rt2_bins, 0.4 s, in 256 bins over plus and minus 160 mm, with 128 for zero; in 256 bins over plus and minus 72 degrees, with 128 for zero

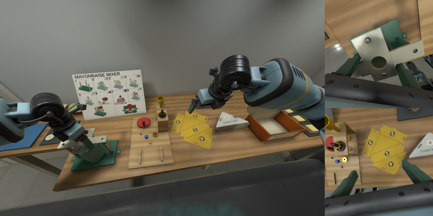R 416 -236 249, 33 3 -94, 11 -99 1, 109. L 386 298 145, -1 0 -100, -56 -83 1, 87. Base. Head -8 44. Camera 102 -11 580, 71 -10 -70, -14 -99 0

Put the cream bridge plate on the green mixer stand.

0 128 128 128 128 128 128 3 128 128 121 128 128 128 80 128 128 128 128 128
